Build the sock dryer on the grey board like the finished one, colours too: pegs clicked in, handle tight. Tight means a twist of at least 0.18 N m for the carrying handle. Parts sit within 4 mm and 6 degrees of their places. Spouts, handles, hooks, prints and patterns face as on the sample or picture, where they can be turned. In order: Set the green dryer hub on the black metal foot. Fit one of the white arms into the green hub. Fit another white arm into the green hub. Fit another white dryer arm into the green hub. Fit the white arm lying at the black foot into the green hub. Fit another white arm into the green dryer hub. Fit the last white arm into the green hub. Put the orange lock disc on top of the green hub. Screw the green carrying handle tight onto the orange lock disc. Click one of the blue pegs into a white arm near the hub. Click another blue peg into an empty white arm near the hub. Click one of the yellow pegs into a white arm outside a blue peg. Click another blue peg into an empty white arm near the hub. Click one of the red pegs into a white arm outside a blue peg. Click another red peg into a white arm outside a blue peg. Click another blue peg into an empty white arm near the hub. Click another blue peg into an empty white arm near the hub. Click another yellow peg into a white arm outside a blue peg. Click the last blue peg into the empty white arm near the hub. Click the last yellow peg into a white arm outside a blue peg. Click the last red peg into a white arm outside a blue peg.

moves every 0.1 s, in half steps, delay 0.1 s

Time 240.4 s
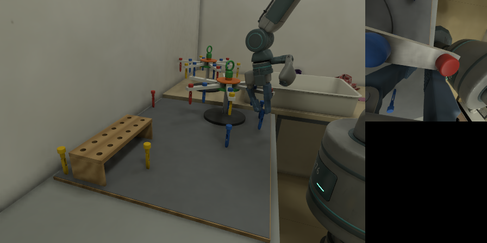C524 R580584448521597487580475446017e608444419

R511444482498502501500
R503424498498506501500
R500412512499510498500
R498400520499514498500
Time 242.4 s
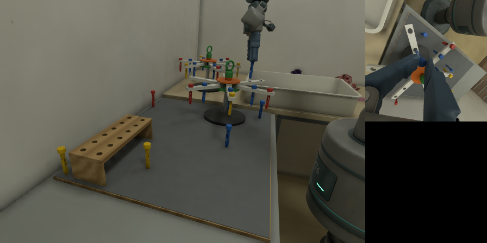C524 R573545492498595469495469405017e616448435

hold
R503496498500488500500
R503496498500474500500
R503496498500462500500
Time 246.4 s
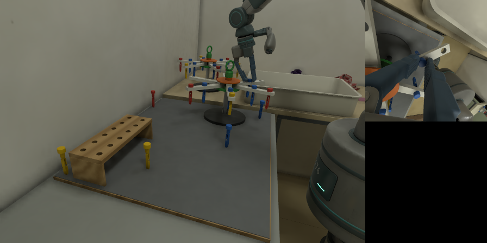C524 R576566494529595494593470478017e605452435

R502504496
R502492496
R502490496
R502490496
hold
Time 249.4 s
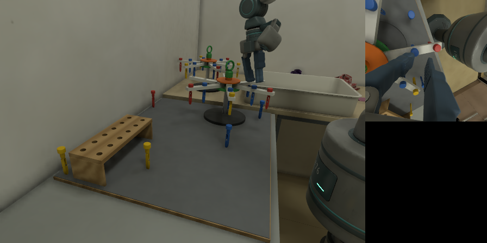C524 R569559455511596475536473411028e615441415

R445506405501582502500
R439506408501580502500
R436506410499580503500
R430516416501578502500
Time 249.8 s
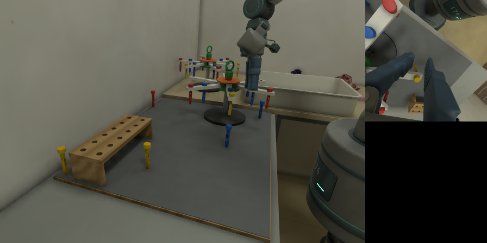C524 R556561435495597475479474406028e618438406

R428532424501574502500
R431544438501564502500
R446550455501550502500
R464550470499532503500
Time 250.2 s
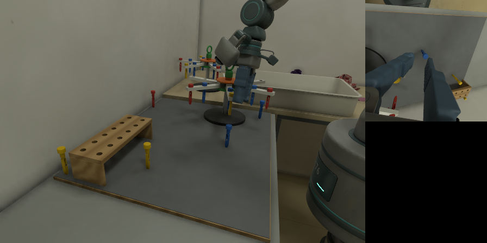C524 R541569420484597482435476428028e611439403

R481542483499518503500
R493526495
R499510498
hold
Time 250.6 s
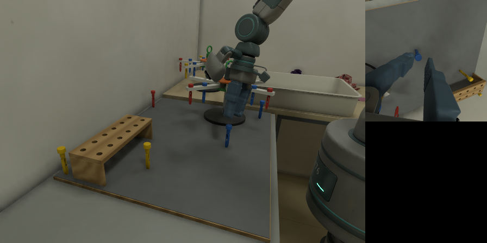C524 R537577417482597483427475436028e606441404

hold
hold
R498508501
R497518502
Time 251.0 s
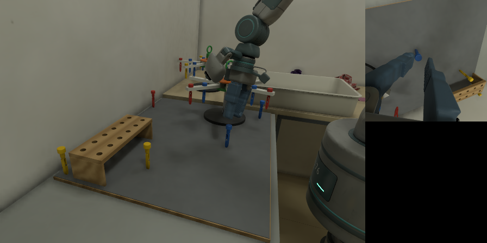C524 R537577417481597483427475436028e605442404

R498532504
R501540502
R503532501
R503518501
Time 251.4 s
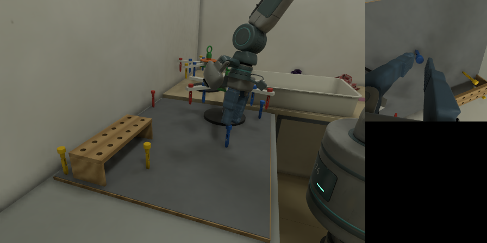C524 R536584418481597483427475436028e599445407

R504508500
hold
hold
hold
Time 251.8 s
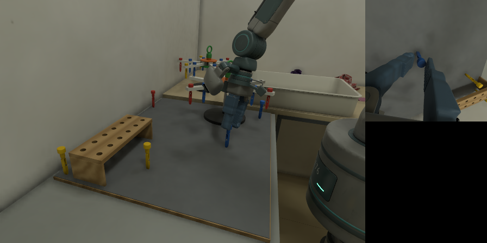C524 R537586418481597483427475436028e598445408

R502496499500500500480
hold
R502498499
hold
hold
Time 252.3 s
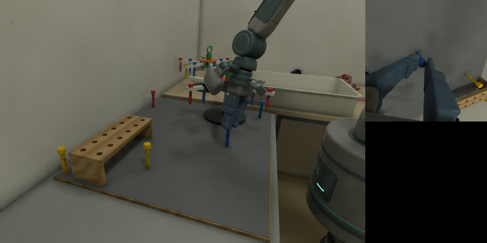C524 R537586418481597483427475436017e598445408

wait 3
R498476501
R496454505
R488438519
R476430535
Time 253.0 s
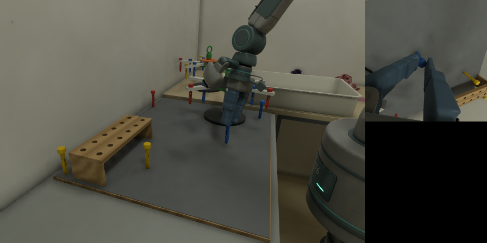C524 R536580419481597483427475436017e603443406

R463428556498498501500
R455430575499496503500
R455432586499496503500
R462434589499496503500
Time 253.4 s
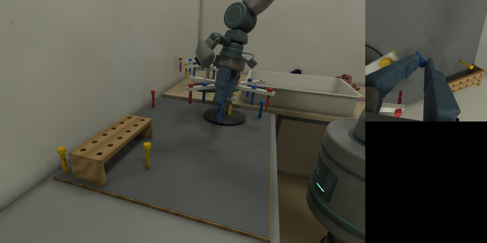C524 R527565433481596482429474435017e605443410

R467434591499496503500
R470434592499496503500
R475434593499496503500
R482440596498496501500
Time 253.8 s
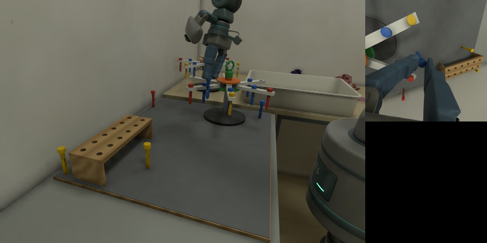C524 R520550453480596480431472433017e602446418

R493454604500496500500
R502470610501496502500
R509482611499494503500
R516490607499494503500
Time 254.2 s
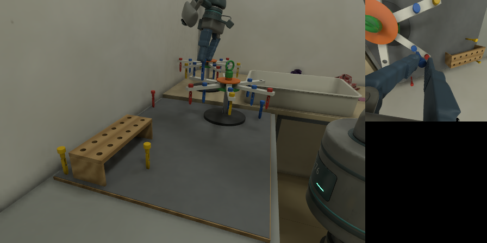C524 R519542477480596479434471431017e598453430

R519498593
R519502572501498502500
R515512545
R509518523
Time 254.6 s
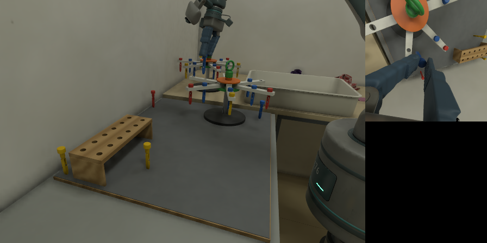C524 R522542496479595477436469429017e597460441

R503512510
R503504501500500500500
hold
hold
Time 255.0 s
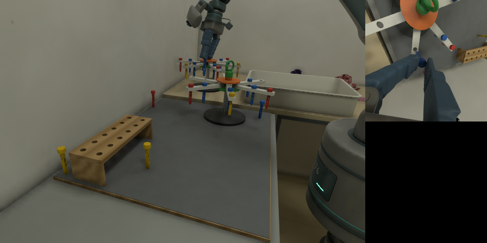C524 R523545498479595477436469429017e596461442

R506500499
R509502499501500497500
R508504498
R502504496
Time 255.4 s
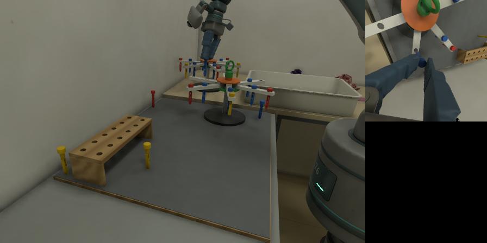C524 R524546498480595477436470429017e596461442

R502506496
R502510496
R501518497
R501528497
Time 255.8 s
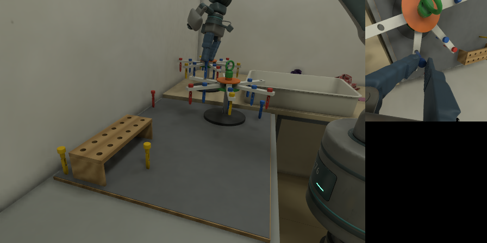C524 R524548498481595477436470429017e596462443

R501536497
R503540498
R502540499
R502536499
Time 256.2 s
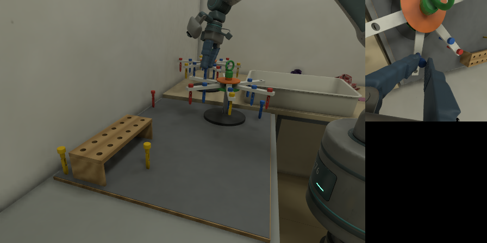C524 R524557498481595477436470429017e595464444

R502534496
R502532496
R502526496
R502518499
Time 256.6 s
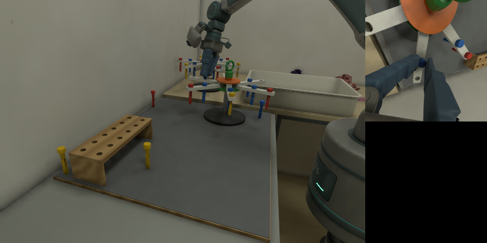C524 R524565498481595477436470429017e593466446

R503512498
R502518496
R502518496
R502514496
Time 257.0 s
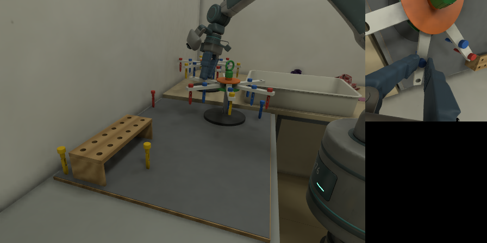C524 R524566498480595478436470429017e593466446

R502502496
R502490496
R502488496
hold
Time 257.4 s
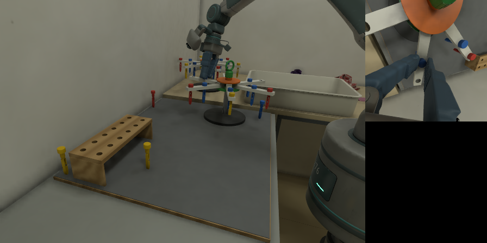C524 R524566498481595477436470429017e593466446

hold
R502496496
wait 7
R501496497500500500511
hold
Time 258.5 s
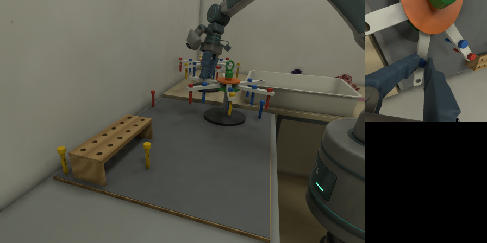C524 R524565498480595477436470429017e593466446

hold
hold
R502494496
R500472493
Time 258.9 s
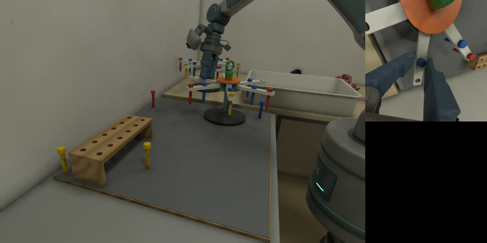C524 R524565498480595477436470429028e593466446

R494454482500502500500
R483462455502502499500
R472480424502502499500
R461492402502502499500
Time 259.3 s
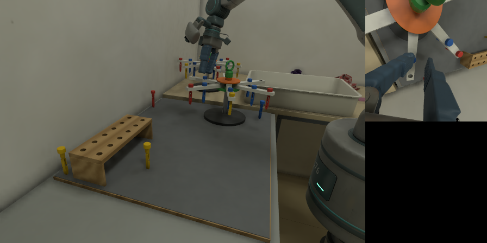C524 R520558489481596478435471430028e594461439

R456496393500504500500
R455500392500504500500
R457500391
R456502389502502499500
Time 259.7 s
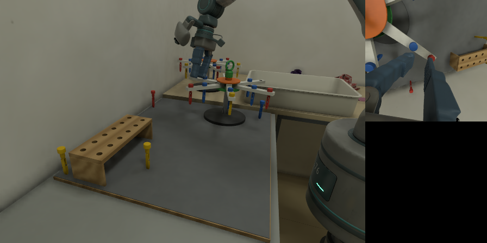C524 R510559466481596479433472431028e591455427

R456504389502504499500
R456510389
R457514391500502500500
R455516392500502500500
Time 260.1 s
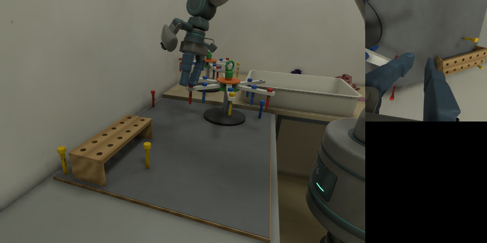C524 R500561442481596481431473433028e587454416

R455518392500504500500
R457520391
R457520391500502500500
R456518393500504500500
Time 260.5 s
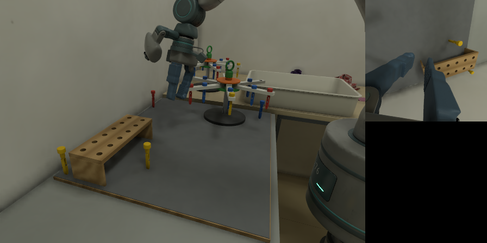C524 R490566418482597482429475434028e581455407

R456518393
R459518394501502502500
R459520399501502502500
R466518413
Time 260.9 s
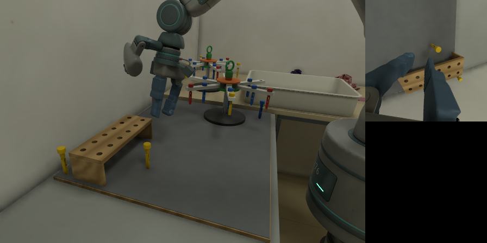C524 R480571395481597484428475435028e574459397

R472520433498502501500
R482522457
R491522477
R499512494500500500500
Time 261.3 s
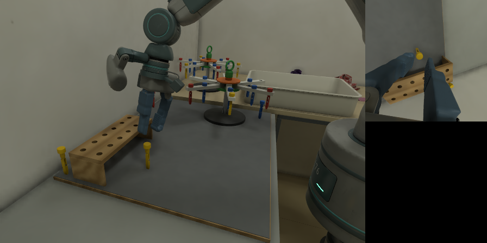C524 R476576384481597484427475436028e569463392

R503502501
hold
hold
hold
hold
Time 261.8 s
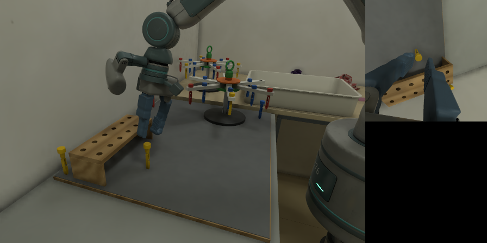C524 R476577384481597484427475436028e569464392

hold
R502496503
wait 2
R503500501
R499508503
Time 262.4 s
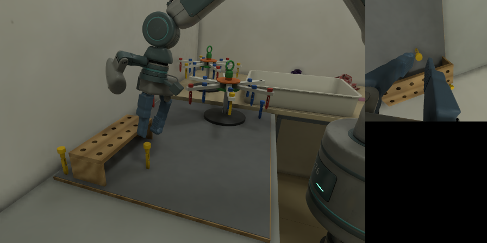C524 R476577385481597484427475436028e569464392

R497518502
R497530502
R501538502
R504532502
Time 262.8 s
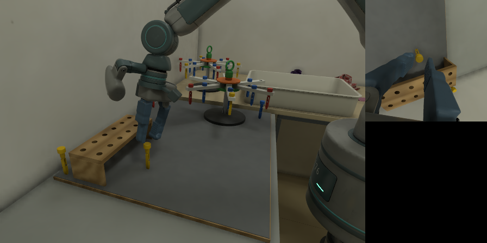C524 R475583385482597484427475436028e566467392

R504518502
R505508501
hold
hold
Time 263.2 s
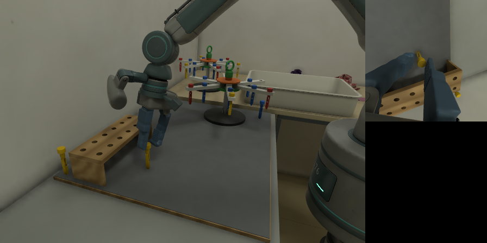C524 R475586385481597484427475436028e565468393

hold
R500496500500500500481
hold
hold
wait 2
